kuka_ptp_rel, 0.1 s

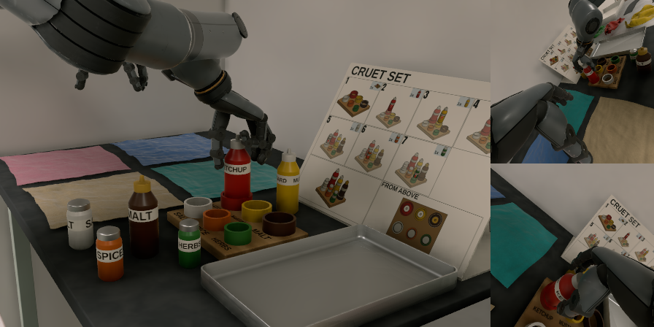R joints 43 34 -49 80 -154 61 -129, 625 -75 111, 0 -1 -100, 100 -1 0, 64, tips 17 6 124, 27 87 125, 6 87 125, -13 40 66. L joints 10 65 -32 135 42 -58 24, 474 171 225, 2 0 -100, -82 58 -1, 96, tips 17 13 122, 29 -106 123, 6 -107 125, -18 -107 121. Torso joints 789. Base. Camera 107 -919 390, 51 81 -28, 85 -53 1

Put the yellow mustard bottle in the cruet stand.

R: PTP_REL {A1 0.80, A2 0.91, A3 0.39, A4 1.57, A5 1.11, A6 1.60, A7 -0.07}
R: GRIP(65.0)
